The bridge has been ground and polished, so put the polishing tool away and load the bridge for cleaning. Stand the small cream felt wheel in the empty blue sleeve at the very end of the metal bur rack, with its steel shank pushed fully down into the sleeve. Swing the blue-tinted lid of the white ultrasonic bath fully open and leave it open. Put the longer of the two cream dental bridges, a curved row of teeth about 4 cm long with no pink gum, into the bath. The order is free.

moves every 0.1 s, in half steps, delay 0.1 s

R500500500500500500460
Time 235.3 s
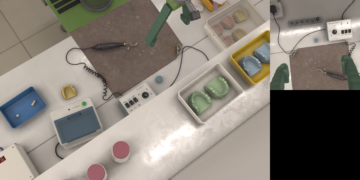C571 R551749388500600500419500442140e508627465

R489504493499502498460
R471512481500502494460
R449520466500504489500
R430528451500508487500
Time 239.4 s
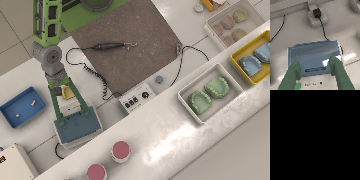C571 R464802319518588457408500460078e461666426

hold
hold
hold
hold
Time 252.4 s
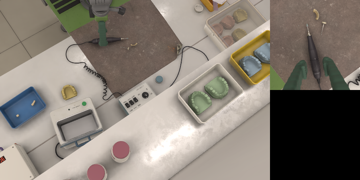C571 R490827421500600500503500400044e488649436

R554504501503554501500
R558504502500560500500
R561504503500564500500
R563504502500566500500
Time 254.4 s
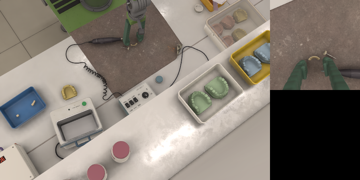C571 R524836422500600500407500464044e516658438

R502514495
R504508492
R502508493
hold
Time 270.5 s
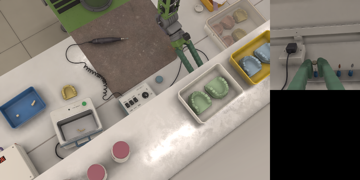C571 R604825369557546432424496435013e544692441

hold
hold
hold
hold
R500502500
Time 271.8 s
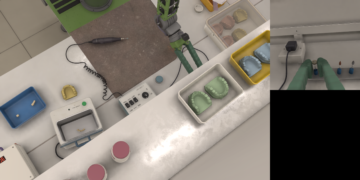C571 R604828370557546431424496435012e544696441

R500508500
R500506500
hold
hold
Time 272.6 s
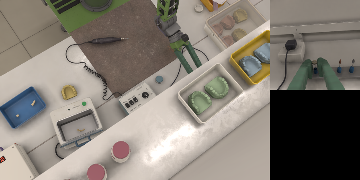C571 R604829370557546431424496435012e544697441

R500504500
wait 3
R500500500500500500514
hold
hold
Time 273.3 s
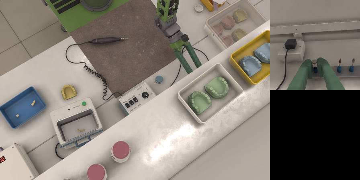C571 R604830370557546431424496435012e544697441

hold
hold
hold
R494494507
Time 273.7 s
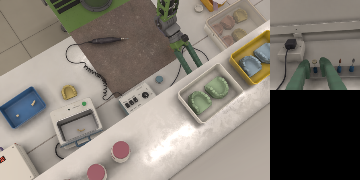C571 R604830370557546431424496435026e544698441

R484486519
R477478530
R474472533
R471462537
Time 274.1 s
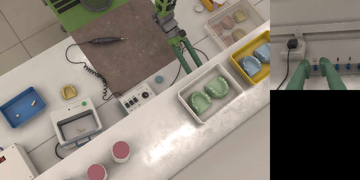C571 R599825375557546431424496435026e544692442

R462446542
R459436545
R463438544
R469450537
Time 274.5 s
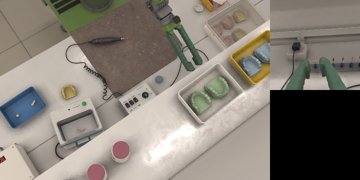C571 R591813385557546432424496435026e542678444

R478462526
R488478513
hold
R500500500
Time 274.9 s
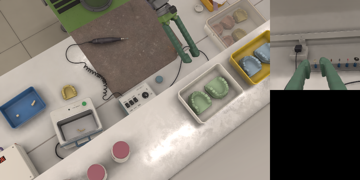C571 R588807389557546431424496435026e541673446

hold
hold
hold
hold
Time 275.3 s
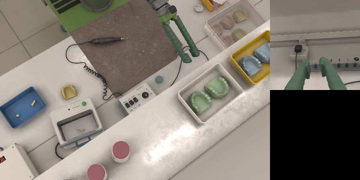C571 R588807389557546431424496435026e541673446

hold
hold
hold
hold
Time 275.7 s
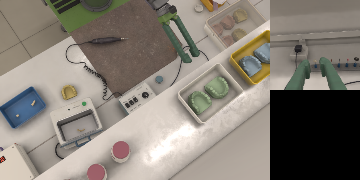C571 R588807389557546431424496435026e541673446

done
